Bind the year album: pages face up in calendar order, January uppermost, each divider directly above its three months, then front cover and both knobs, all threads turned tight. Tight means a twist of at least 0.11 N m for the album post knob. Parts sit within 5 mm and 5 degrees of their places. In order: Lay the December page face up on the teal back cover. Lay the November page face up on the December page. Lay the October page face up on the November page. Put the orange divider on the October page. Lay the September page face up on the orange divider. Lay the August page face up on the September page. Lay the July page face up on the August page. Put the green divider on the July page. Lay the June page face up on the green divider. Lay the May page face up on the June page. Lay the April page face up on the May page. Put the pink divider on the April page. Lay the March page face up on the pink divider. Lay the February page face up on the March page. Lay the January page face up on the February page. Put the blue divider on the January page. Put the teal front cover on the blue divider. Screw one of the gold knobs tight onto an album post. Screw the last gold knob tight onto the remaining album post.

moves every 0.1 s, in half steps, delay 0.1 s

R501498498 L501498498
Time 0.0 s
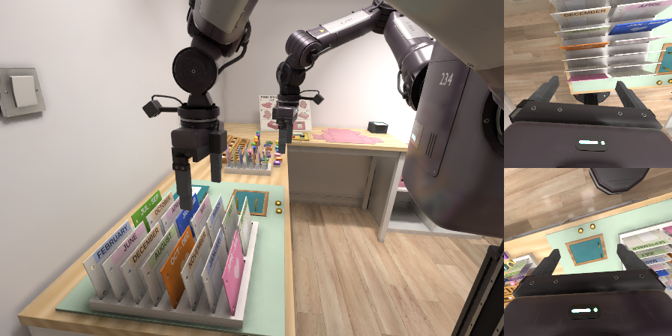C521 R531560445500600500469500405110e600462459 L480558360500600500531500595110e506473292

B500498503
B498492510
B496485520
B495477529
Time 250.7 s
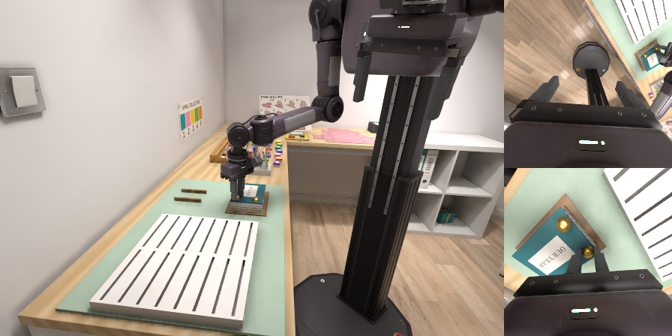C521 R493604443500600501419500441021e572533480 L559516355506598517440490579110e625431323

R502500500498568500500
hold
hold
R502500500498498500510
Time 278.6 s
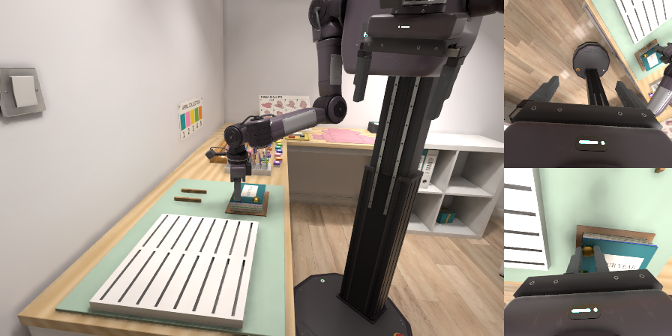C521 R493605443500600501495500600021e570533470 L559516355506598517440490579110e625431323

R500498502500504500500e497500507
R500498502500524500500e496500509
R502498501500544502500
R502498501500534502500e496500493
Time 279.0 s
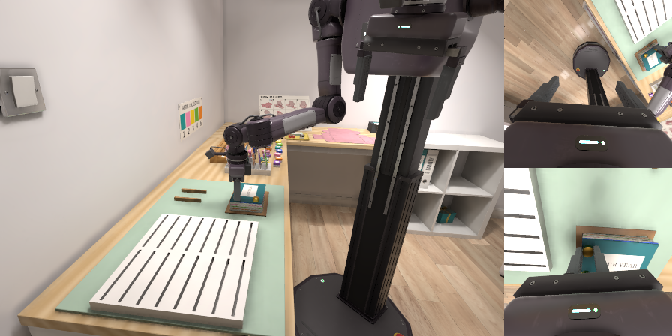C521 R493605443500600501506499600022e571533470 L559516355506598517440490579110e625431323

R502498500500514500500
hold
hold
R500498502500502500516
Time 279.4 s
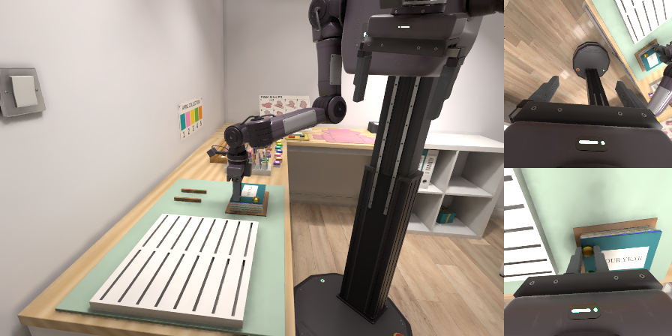C521 R493605443500600501516499599022e571533471 L559516355506598517440490579110e625431323

hold
hold
hold
R502500501
hold
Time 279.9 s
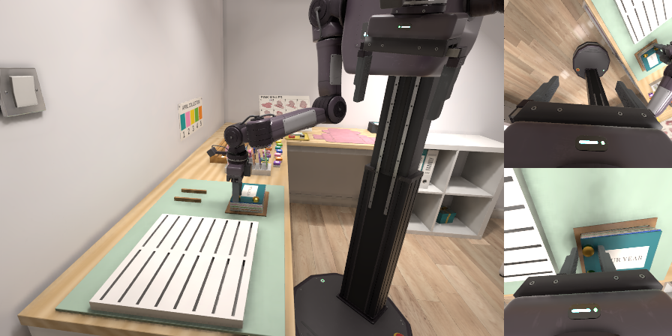C521 R493605443500600501517499599038e570533471 L559516355506598517440490579110e625431323

R500490502
R500472502
R499446504
R497420507
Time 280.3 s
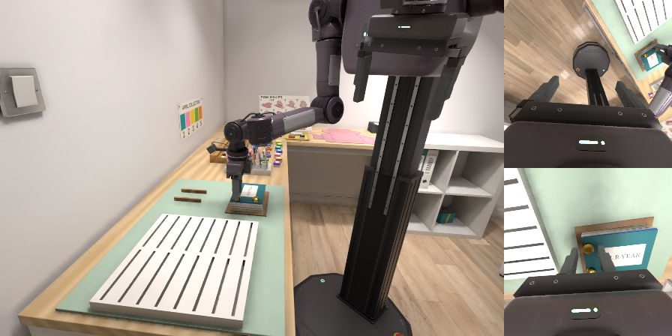C521 R493598443500600501517499599038e567534477 L559516355506598517440490579110e625431323

R498414519
R497426540
R492446563e481486568
R487468587
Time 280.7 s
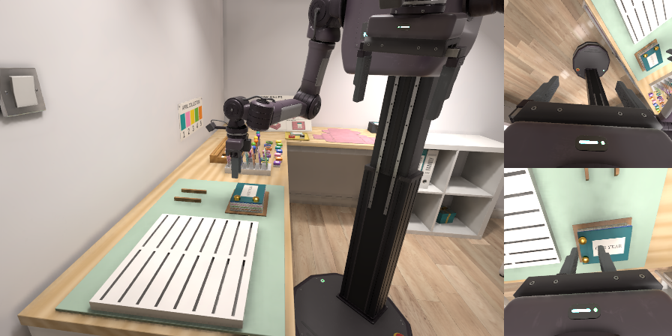C521 R492583451499600501517499599038e557532498 L559516355506598517440490579110e625431323

R484484598
R484490600e535500508
R487492587e531502499
R490494564
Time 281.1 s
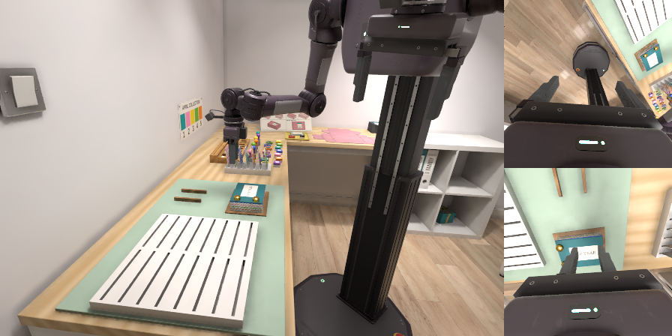C521 R489580472500600501517499599038e564531501 L559516355506598517440490579110e625431323

R493496539
R498500517
hold
hold
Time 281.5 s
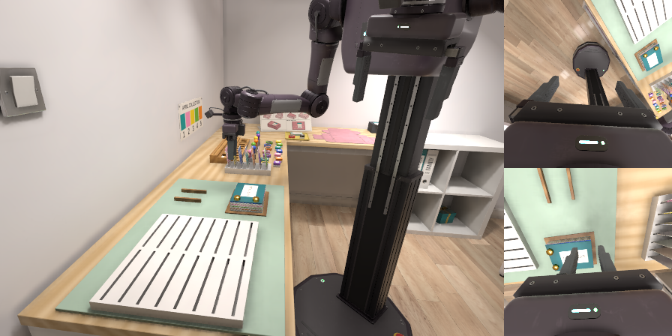C521 R487580477500600501517499599038e565531501 L559516355506598517440490579110e625431323

hold
R502498501
hold
R502500501
hold
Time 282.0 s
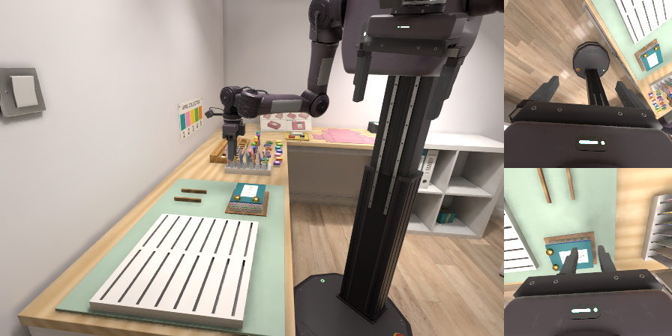C521 R488580477500600501517499599038e565531501 L559516355506598517440490579110e625431323

hold
hold
hold
hold
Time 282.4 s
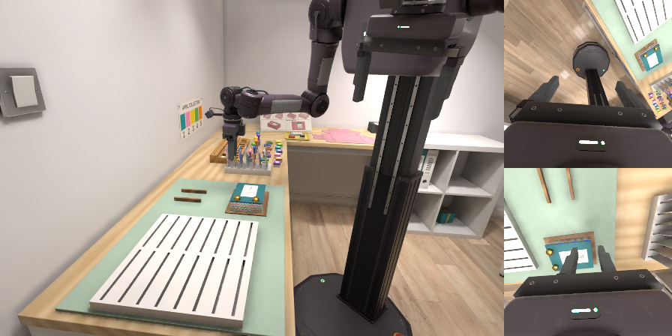C521 R488580477500600501517499599038e565531501 L559516355506598517440490579110e625431323

hold
hold
hold
hold
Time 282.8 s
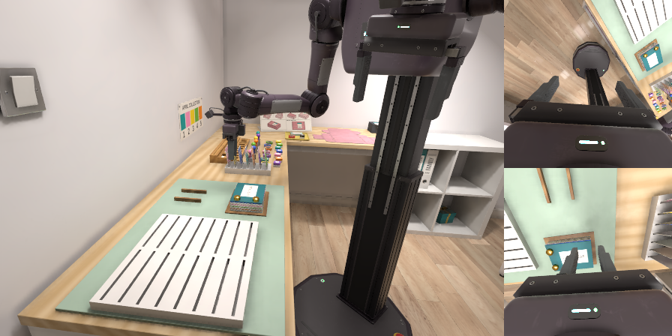C521 R488580477500600501517499599038e565531501 L559516355506598517440490579110e625431323

done
